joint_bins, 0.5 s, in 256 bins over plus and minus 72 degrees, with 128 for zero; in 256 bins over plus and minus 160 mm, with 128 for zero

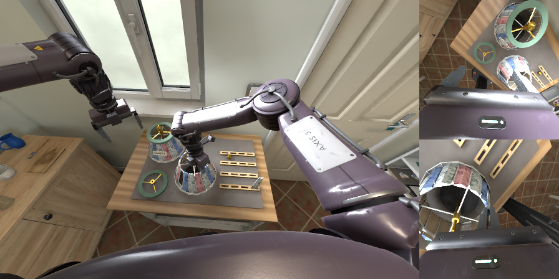R joints 93 -4 -122 73 -73 23 40, 433 -6 201, -23 -16 -96, -79 -55 28, 4. L joints 124 42 -127 90 -78 24 162, 533 281 400, 0 0 -100, 49 -87 0, 110. Torso joints 935. Base. Camera 133 -7 809, 62 -7 -78, -11 -99 0

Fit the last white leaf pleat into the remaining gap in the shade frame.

129 128 128 128 127 129 128 46 128 128 128 128 128 128 128 255 128 128 128 128
